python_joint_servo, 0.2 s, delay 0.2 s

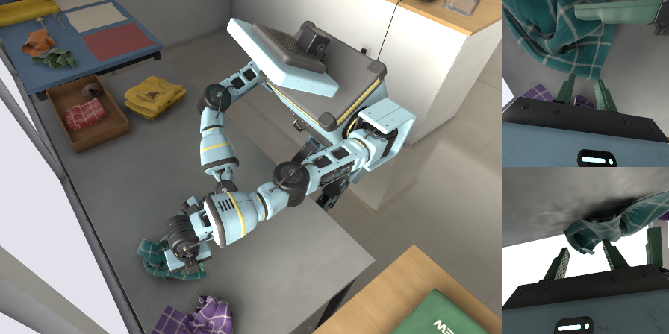R joints 128 -10 -121 67 31 -65 -70, 716 79 52, 93 -2 -37, 2 100 -1, 62. L joints 124 3 -88 14 89 -91 -92, 719 209 48, -1 0 -100, -97 22 1, 38. Torso joints 313. Base. Camera 809 620 954, -37 -53 -76, -82 58 0
right.servo_j([2.233, -0.173, -2.111, 1.161, 0.544, -1.140, -1.227])
right.gripper.move(0.062)
left.servo_j([2.162, 0.051, -1.542, 0.244, 1.547, -1.596, -1.603])
left.gripper.move(0.038)
torso.move(0.313)
base.move(0.000, 0.000, 0.000)

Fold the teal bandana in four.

right.servo_j([2.168, -0.181, -2.070, 1.053, 0.503, -1.089, -1.289])
left.servo_j([2.135, 0.025, -1.697, 0.187, 1.692, -1.540, -1.634])
torso.move(0.315)
